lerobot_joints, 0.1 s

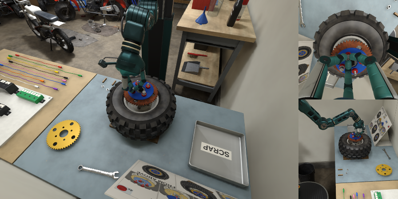R joints -6 29 83 -12 -74 -162, 598 30 221, 0 0 -100, -98 22 0, 7, tips 0 -12 151, 10 6 151, -10 6 151. Torso joints 835. Base. Camera 964 174 615, -63 -13 -77, -22 98 1
{"j1.pos": -5.9, "j2.pos": 28.8, "j3.pos": 83.0, "j4.pos": -12.5, "j5.pos": -73.8, "j6.pos": -162.0, "grip.pos": 5, "thumb_x.pos": 0.0, "thumb_y.pos": -12.0, "thumb_z.pos": 151.4, "index_x.pos": 10.2, "index_y.pos": 5.9, "index_z.pos": 151.4, "middle_x.pos": -10.2, "middle_y.pos": 5.9, "middle_z.pos": 151.5, "t1.pos": 834.9, "forward.pos": 0.0, "left.pos": 0.0, "turn_left.pos": 0.0}

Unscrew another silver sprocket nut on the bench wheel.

{"j1.pos": -5.1, "j2.pos": 28.6, "j3.pos": 83.4, "j4.pos": -8.7, "j5.pos": -72.9, "j6.pos": -167.7, "grip.pos": 2, "thumb_x.pos": 0.0, "thumb_y.pos": 4.2, "thumb_z.pos": 142.3, "index_x.pos": -10.7, "index_y.pos": -6.0, "index_z.pos": 137.0, "middle_x.pos": 10.9, "middle_y.pos": -6.4, "middle_z.pos": 137.1, "t1.pos": 834.9, "forward.pos": 0.1, "left.pos": 0.0, "turn_left.pos": 0.0}
